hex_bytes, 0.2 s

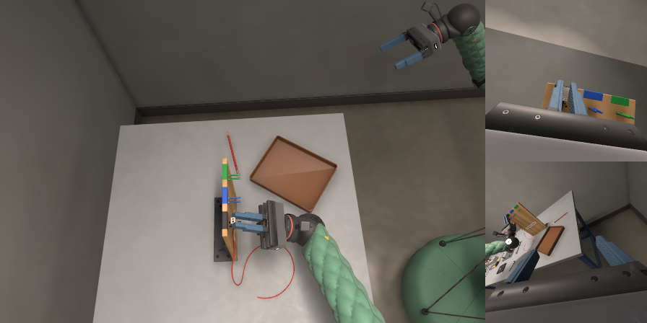R 377 930 792, -90 36 -26, -10 39 91, 110. L -75 869 274, -83 -56 -3, -3 0 100, 13. Camera 1137, -7 90 44, 100 7 0

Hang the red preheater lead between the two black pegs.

8008008008008008000007CB7F981E800800800FFF
